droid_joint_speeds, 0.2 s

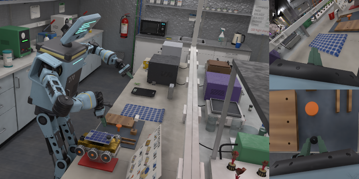R joints 78 50 -91 126 48 -78 70, 398 -187 47, 33 4 -94, 19 -98 2, 24. L joints 104 96 -111 115 165 -18 48, 448 386 211, 73 -61 -31, -63 -43 -64, 0. Torso joints 501. Base. Camera 843 -1728 953, -16 92 -37, 98 20 9

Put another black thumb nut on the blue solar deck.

[0.33, 0.34, 0.19, 0.19, 0.52, -0.16, -0.01, 0.87, 0.00, 0.00, 0.01, 0.01, -0.01, 0.00, 0.02, 1.00, -0.001, 0.000, 0.000, 0.00]
